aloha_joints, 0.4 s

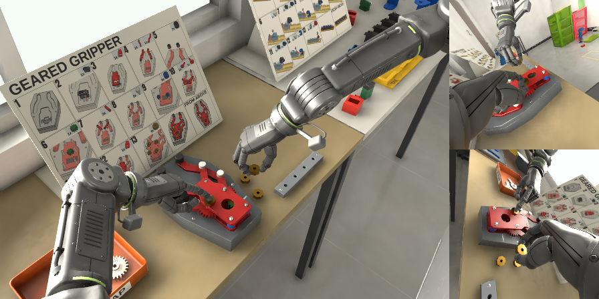R joints 112 59 -123 125 70 -39 34, 462 -157 88, -1 -1 -100, 76 65 -1, 17, tips 13 25 104, 19 54 105, 6 54 104, -8 34 48, -18 34 44. L joints 80 22 -90 64 135 -71 -64, 514 1 66, -31 -16 -94, 14 97 -21, 0, tips 27 -65 79, 25 -93 102, 4 -33 54, -8 -31 50, -19 -31 46. Torso joints 605. Base. Camera 199 316 701, 40 -56 -72, -80 -59 1
[1.390, 0.378, -1.573, 1.123, 2.349, -1.240, -1.114, 0.00, 0.027, -0.065, 0.079, 0.025, -0.093, 0.102, 0.004, -0.033, 0.054, -0.008, -0.031, 0.050, -0.019, -0.031, 0.046, 1.947, 1.032, -2.147, 2.183, 1.229, -0.689, 0.590, 0.20, 0.013, 0.025, 0.104, 0.019, 0.054, 0.105, 0.006, 0.054, 0.104, -0.008, 0.034, 0.048, -0.018, 0.034, 0.044, 0.605, 0.000, 0.000, 0.000]

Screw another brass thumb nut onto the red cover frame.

[1.382, 0.373, -1.573, 1.111, 2.347, -1.243, -1.121, 0.00, 0.027, -0.065, 0.079, 0.024, -0.092, 0.102, 0.004, -0.033, 0.054, -0.008, -0.032, 0.049, -0.018, -0.031, 0.046, 1.899, 0.914, -2.031, 2.041, 1.825, -0.680, -0.264, 0.03, 0.014, 0.034, 0.102, 0.019, 0.048, 0.103, 0.005, 0.050, 0.103, -0.008, 0.034, 0.048, -0.018, 0.034, 0.044, 0.605, 0.000, 0.000, 0.000]
